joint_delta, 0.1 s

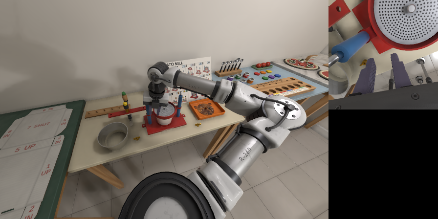R joints 57 103 -78 123 -70 85 -116, 632 75 153, 2 14 -99, 7 -99 -14, 27. Torso joints 534. Camera 251 4 567, 70 4 -71, 5 -100 0

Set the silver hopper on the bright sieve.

R501498501565490441646500
